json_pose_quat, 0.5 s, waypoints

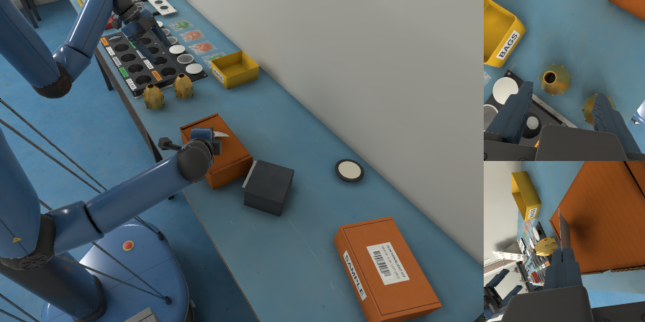R 444 -42 941, 49 71 -52, -27 -44 -86, 0. L 455 345 999, 39 -33 -86, -87 -44 -23, 70. Base. Camera 218 -615 1578, 32 55 -77, 87 -50 0
{"right": {"position": [0.444, -0.042, 0.941], "rotation": [0.467, -0.836, 0.246, -0.153], "gripper": 0.000}, "left": {"position": [0.455, 0.345, 0.999], "rotation": [0.033, 0.806, -0.528, 0.266], "gripper": 0.070}, "base": [0.000, 0.000, 0.000]}

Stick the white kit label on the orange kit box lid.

{"right": {"position": [0.442, -0.039, 0.939], "rotation": [0.469, -0.835, 0.245, -0.151]}, "left": {"position": [0.456, 0.344, 1.000]}}
